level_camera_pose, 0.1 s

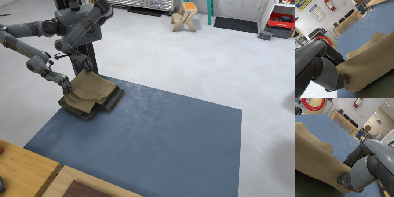R -460 770 869, 33 94 -13, 87 -35 -35, 2, tips 16 32 123, 24 50 125, 6 51 126, -13 48 121. L -393 771 1054, 33 93 -14, -87 36 35, 2, tips 13 -38 122, 24 -55 125, 6 -58 125, -13 -51 121. Base. Camera 1701, 0 70 72, 100 0 0
R385693467533594487587465465002t500500500i500500500m500500500r500500500 L402693514533593486413536535002t500500500i500500500m500500500r500500500 B500500500

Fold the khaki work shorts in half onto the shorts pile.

R384696468534593487586463465000t506540480i498475486m500484491 L400695514534593486414537534000t509463480i498524488m500515493r501505497
